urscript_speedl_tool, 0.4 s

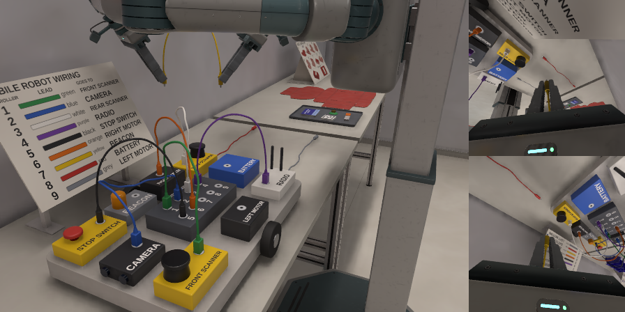R -33 225 1147, -61 79 -9, 14 -1 -99, 12. L -222 223 1143, 45 85 26, -50 0 86, 12. Base. Camera 542, 0 39 92, 100 0 0

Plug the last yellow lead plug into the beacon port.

speedl(in_tool([0.001, -0.003, -0.001, 0.00, 0.00, 0.00]), a=5) # right
rq_move(255) # right
speedl(in_tool([-0.003, 0.002, 0.001, 0.00, 0.00, 0.00]), a=5) # left
rq_move(255) # left
set_base([-0.042, 0.092, -0.047])
